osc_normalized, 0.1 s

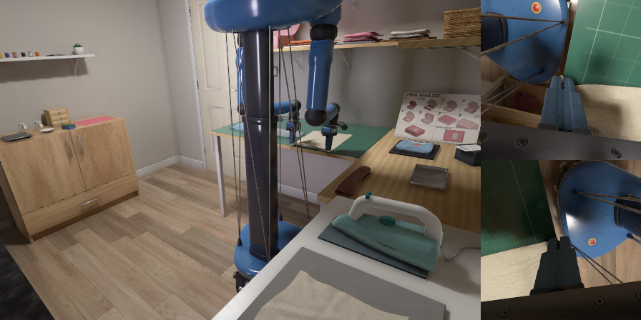R 293 -175 827, -14 0 -99, -99 0 14, 2. L 294 65 828, -14 0 -99, 99 -1 -14, 2. Base. Camera -1204 -821 1380, 70 62 -36, 65 -76 -6

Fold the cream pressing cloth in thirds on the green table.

[0.000, 0.000, 0.000, 0.000, 0.000, 0.000, 0.99, 0.000, 0.000, 0.000, 0.000, 0.000, 0.000, 1.00, 0.000, 0.000, 0.000]
